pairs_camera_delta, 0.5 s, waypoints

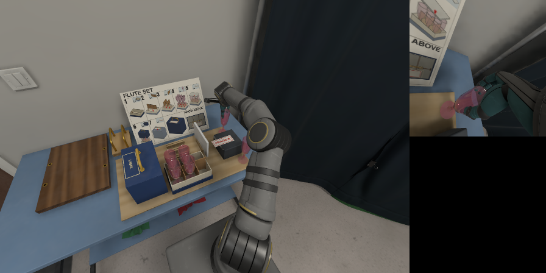R 103 -121 874, 0 71 71, 35 -67 66, 40, tips 13 14 105, 18 66 106, 3 68 106. Base. Camera 1512, 0 -71 -71

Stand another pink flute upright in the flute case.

position x=-30 y=-35 z=-106 rotation rx=+0.3 ry=-0.1 rz=-0.2 grip=-16 thumb thumb_x=+1 thumb_y=+11 thumb_z=-2 index index_x=-1 index_y=-7 index_z=-1 middle middle_x=+1 middle_y=-5 middle_z=-1 | base forward=+0 left=+0 turn_left=+0.0
